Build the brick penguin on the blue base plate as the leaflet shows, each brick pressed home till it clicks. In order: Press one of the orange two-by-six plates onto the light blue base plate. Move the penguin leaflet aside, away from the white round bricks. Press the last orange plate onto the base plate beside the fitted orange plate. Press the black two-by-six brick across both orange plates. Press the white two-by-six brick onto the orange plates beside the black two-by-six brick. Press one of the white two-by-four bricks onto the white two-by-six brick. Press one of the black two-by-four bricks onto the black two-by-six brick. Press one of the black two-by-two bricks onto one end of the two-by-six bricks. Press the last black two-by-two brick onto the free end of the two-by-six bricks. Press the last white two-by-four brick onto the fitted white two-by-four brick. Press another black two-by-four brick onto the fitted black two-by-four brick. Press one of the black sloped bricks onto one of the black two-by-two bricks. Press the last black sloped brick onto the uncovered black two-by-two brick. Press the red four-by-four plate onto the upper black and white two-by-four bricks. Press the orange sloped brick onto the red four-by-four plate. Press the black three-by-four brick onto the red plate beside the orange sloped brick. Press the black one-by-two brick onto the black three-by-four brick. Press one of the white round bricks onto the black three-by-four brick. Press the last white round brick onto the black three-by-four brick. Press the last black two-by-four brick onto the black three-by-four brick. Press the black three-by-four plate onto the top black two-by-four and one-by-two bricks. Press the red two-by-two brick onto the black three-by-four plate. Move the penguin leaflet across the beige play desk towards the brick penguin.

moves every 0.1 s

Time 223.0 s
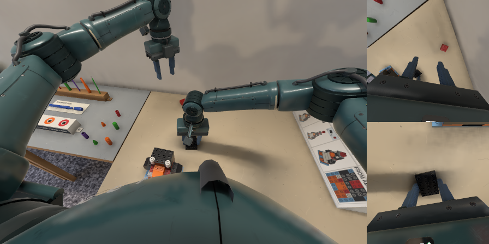C550 R510622326500600500400500499047e577540303 L484573375501600500581499559049e432532323 E510550

R500490500
R500483500
R501481500
R500486500
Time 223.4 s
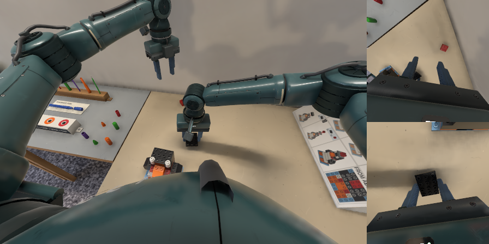C550 R511615327500600500400500499047e578537303 L484573375501600500581499559049e432532323 E510550

hold
R500500500500500500500
hold
R500498499500499500500
R496483496500493500500e499488500 Le500500500
